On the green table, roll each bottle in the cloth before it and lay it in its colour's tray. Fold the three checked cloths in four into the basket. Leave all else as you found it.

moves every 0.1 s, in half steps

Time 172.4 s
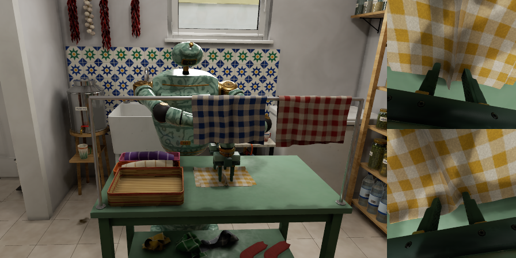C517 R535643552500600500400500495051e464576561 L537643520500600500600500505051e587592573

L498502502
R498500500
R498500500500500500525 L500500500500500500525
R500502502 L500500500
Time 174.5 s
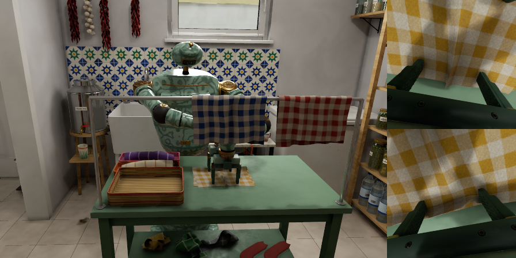C517 R535645552501600500400501495103e464578562 L537646520499600499600501505109e586594574

R500504500
hold
hold
R498500500 L500500500
R498490500 L500490500
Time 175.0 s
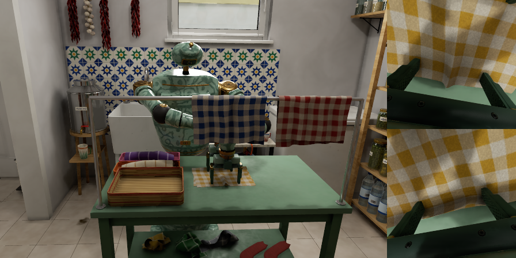C517 R535645552500600500400500495104e464578562 L537646520500600500600500505110e586594574

R500484500 L500484502
R500488502 L500486502
hold
hold
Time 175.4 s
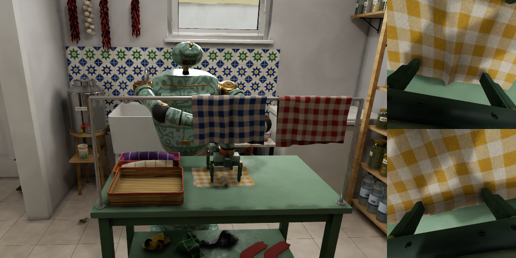C517 R535643552500600500400500495104e464577561 L537643520500600500600500505110e587592573

R500500500500500500494 L500500500500500500494
hold
R500498502500500500494 L500500502500500500494
hold
